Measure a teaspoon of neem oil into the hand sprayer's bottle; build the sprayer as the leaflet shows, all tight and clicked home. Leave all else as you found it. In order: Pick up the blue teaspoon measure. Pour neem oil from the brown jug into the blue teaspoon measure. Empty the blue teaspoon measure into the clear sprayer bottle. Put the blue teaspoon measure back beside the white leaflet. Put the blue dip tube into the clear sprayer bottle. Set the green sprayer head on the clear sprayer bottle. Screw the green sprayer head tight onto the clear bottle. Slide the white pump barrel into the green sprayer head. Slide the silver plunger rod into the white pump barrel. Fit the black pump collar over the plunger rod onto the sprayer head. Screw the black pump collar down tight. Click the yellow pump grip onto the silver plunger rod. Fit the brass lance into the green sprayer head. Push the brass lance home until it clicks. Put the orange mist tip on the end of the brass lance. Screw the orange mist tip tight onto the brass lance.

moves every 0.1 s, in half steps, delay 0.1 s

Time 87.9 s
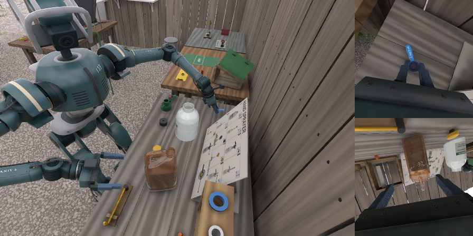C542 R453649337596524515484500599110e333613302 L565678460549587493487499401026e486611514

L498512419499552499500
L497516429500540500500
L496520445500526500500
L497520462500516500500
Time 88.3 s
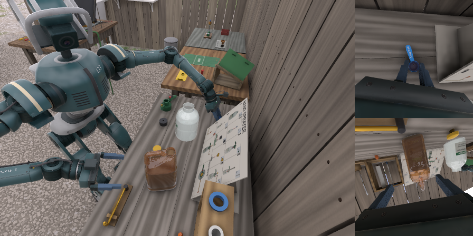C542 R453649337596524515484500599110e333614302 L565681444543586474450499413026e490613507

L498516479
L500510492
L500506497
L500502500
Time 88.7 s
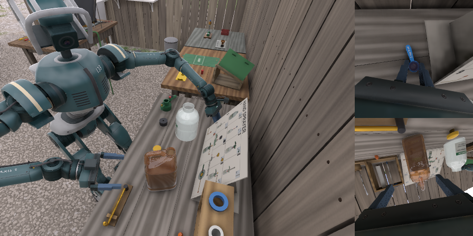C542 R453649337596524515484500599110e333614302 L565684438541586471444499417026e491615504

hold
hold
hold
L500502500
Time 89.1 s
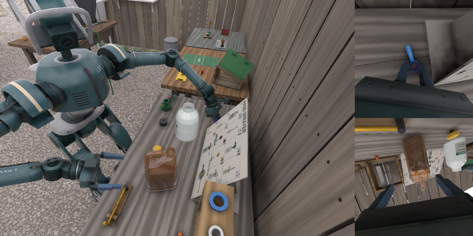C542 R453649337596524515484500599110e333614302 L565685438541586471444499417026e492615504

L500506500
L500510500
L500510500
L500512500
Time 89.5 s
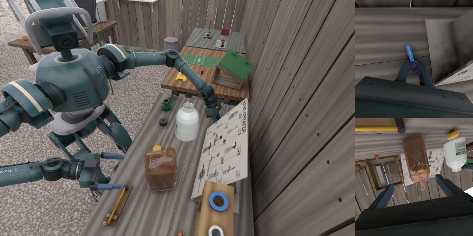C542 R453649337596524515484500599110e333614302 L565686438541586471444499417026e492615503

L500500500
hold
hold
hold
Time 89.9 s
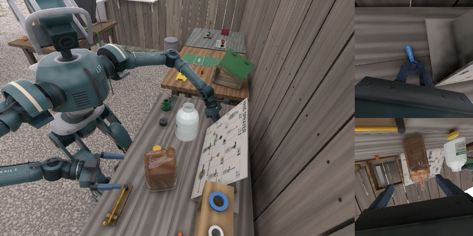C542 R453649337596524515484500599110e333614302 L565686438541586471444499417026e492615503

hold
hold
hold
hold
